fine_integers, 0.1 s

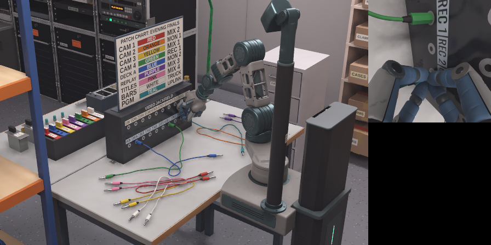R 636 -190 943, 60 -1 -80, 55 -72 42, 6, tips 0 -16 155, 9 0 153, 0 9 153, -14 0 155. Base. Camera -863 1605 2016, 58 -69 -43, -77 -64 0
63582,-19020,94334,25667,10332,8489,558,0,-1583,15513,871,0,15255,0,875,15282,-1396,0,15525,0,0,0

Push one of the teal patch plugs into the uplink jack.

64403,-18982,94269,25556,10299,8654,0,0,301,14425,-1371,0,13587,0,-1383,13617,1483,0,13532,17,1,4
